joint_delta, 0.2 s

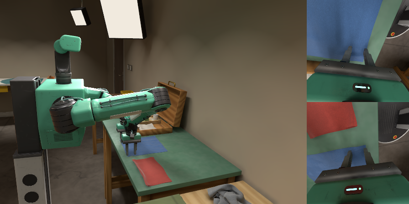R joints 100 4 -121 111 -91 58 13, 411 48 14, 0 -1 -100, -100 -3 0, 37. L joints 65 59 -87 130 69 -85 -16, 406 241 14, -1 0 -100, -100 -4 1, 38. Torso joints 648. Base. Camera 150 -1209 648, 29 93 -24, 96 -29 3

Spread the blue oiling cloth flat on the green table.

R513506512507514509495501 L512501510508519487502501 B500500500
